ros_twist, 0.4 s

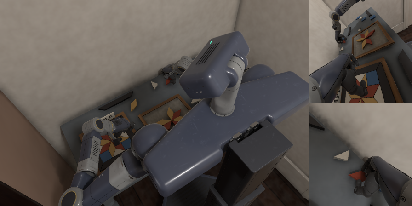R 600 -172 16, 0 0 -100, 99 14 0, 17, tips 17 24 107, 17 69 107, 6 44 67, -9 40 59, -21 40 54. L 372 224 86, 0 -1 -100, -26 97 -1, 33, tips 16 -14 108, 16 -80 110, 6 -43 74, -10 -40 66, -22 -39 59. Base. Camera -238 335 1133, 54 -25 -81, -52 -85 -8

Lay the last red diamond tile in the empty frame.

right_twist: {linear: {x: -0.004, y: 0.002, z: 0.011}, angular: {x: 0.00, y: 0.00, z: 0.03}}
right_gripper: {position: 0.002}
right_thumb: {thumb_x: 0.000, thumb_y: 0.000, thumb_z: 0.000}
right_index: {index_x: 0.000, index_y: 0.000, index_z: 0.000}
right_middle: {middle_x: 0.000, middle_y: 0.000, middle_z: -0.007}
right_ring: {ring_x: -0.001, ring_y: 0.001, ring_z: -0.003}
right_little: {little_x: -0.001, little_y: 0.001, little_z: -0.005}
left_twist: {linear: {x: 0.000, y: 0.000, z: 0.000}, angular: {x: 0.00, y: 0.00, z: 0.00}}
left_gripper: {position: 0.033}
left_thumb: {thumb_x: 0.000, thumb_y: 0.000, thumb_z: 0.000}
left_index: {index_x: 0.000, index_y: 0.000, index_z: 0.000}
left_middle: {middle_x: 0.000, middle_y: 0.000, middle_z: 0.000}
left_ring: {ring_x: 0.000, ring_y: 0.000, ring_z: 0.000}
left_little: {little_x: 0.000, little_y: 0.000, little_z: 0.000}
cmd_vel: {linear: {x: 0.000, y: 0.000}, angular: {z: 0.000}}
